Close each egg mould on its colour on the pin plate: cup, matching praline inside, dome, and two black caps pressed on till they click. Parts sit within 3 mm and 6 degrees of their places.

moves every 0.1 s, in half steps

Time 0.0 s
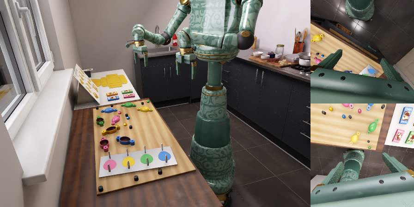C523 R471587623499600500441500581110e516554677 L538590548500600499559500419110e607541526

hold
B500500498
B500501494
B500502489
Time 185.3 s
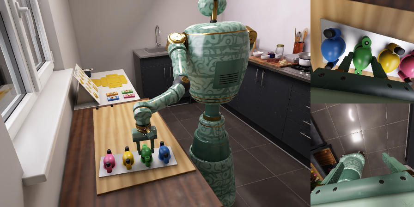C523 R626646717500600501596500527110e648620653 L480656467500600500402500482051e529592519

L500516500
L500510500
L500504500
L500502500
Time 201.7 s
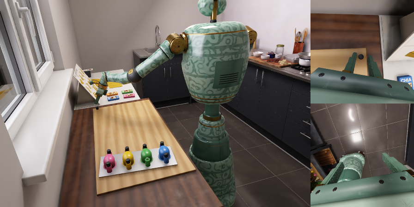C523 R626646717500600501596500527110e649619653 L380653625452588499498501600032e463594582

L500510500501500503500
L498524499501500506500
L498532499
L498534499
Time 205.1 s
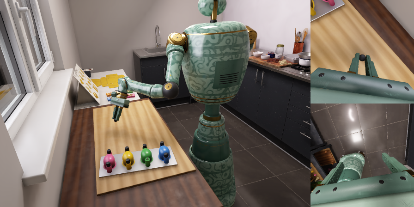C523 R626646717500600501596500527110e648619653 L432646538469587461421499562018e517601527

L575500375498464499500e573482475
L573498374500464500500e569486485
L572498375499464502500e563502502
L573500378497464501500e552500504
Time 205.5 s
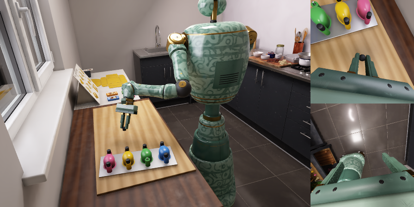C523 R626646717500600501596500527110e649620653 L449646510481587454407499538018e533598524

L575500379498464499500e542486494
L574498376498464499500e532492499
L574498376500464500500e519500503
L573502378500464500500e510490495
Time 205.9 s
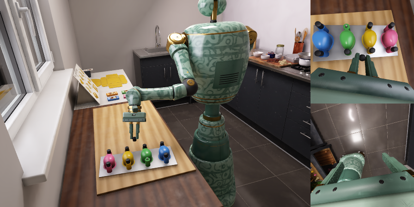C523 R626646717500600501596500527110e649620653 L468646479496587451400500507018e540597524

L570506383498466499500e500480486
L562510395497470501500e492482486
L546512425497478501500
L526510460498488499500
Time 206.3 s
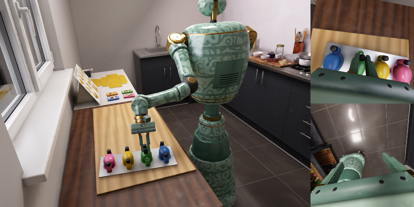C523 R626646717500600501596500527110e649619653 L481648457507587451401500485018e540593521

L507506485
L499502497
hold
hold
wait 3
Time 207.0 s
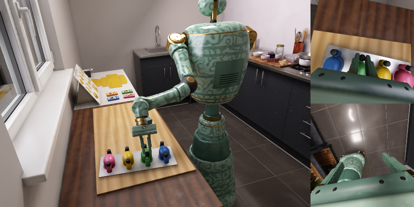C523 R626646717500600501596500527110e649620653 L482649455509586450401500483018e539593521

hold
L496506502
L493512503
L496514502
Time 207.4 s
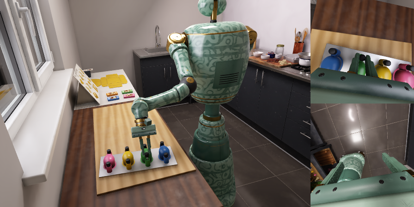C523 R626646717500600501596500527110e649620653 L481651456509586450401500483018e538593521

L500512500
L501512498
L500512500
L499512502
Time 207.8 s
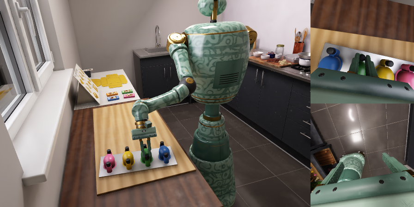C523 R626646717500600501596500527110e649619653 L482653456509586450401500483018e537594521

L500514500
L500516500
L500520500
L500526500
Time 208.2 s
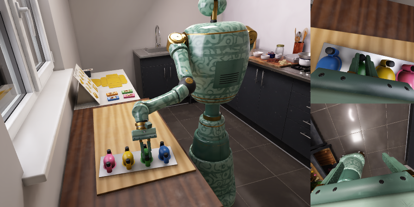C523 R627646717500600501596500527110e649619653 L482654456509586449401500483018e537594522

L499530502
L499530502
hold
L499526502506498502500
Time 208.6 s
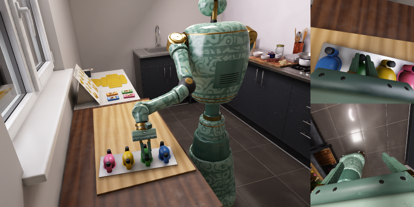C523 R627646717500600500596500527110e648620653 L482655455509585448401500483018e536595522

hold
L499524502
L499512502
L499502502504500500510
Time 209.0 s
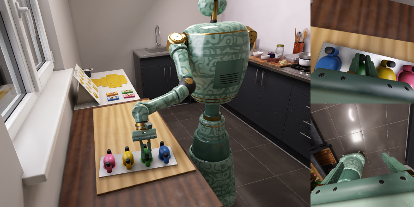C523 R626646717500600501596500527110e649620653 L482655455509586449402500482018e537595522

L499500502504500500508
L499498502
hold
L501494498
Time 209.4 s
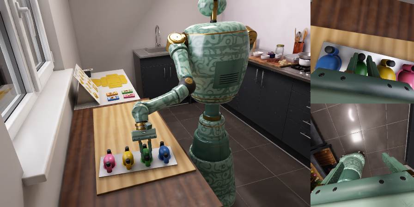C523 R626646717500600501596500527110e649620653 L481655456509587451402500482026e537594522

L501480498
L503458495500500500531e508496498
L517426477e510496499
L533404455500500500540e508492495
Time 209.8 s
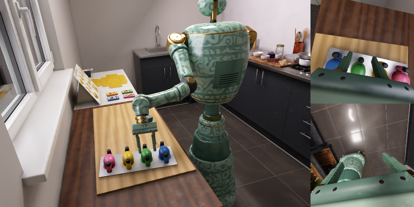C523 R626646717500600501596500527110e649619653 L484642452508587451402500482066e538593521

L552416426500500500535e507476485
L561444411e496474483
L550472430e493482488
L530492460
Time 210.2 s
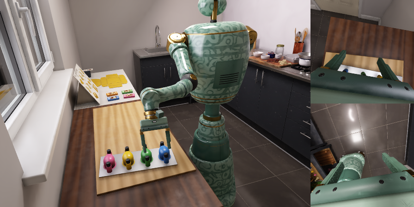C523 R626646717500600501596500527110e648619653 L495632437508587451402500482090e538589518

L511498483
hold
L500500500
hold
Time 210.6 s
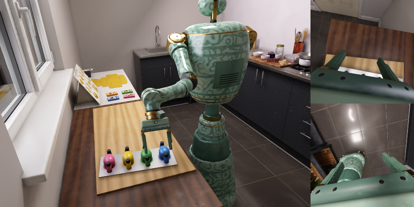C523 R626646717500600501596500527110e649619653 L496632435509587451402500482090e538588518

hold
hold
hold
hold
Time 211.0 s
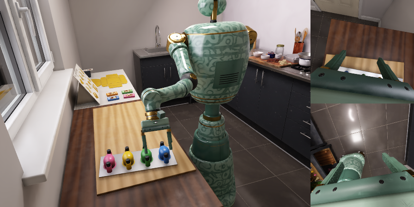C523 R626646717500600501596500527110e649619653 L496632435509587451402500482090e538588518

done
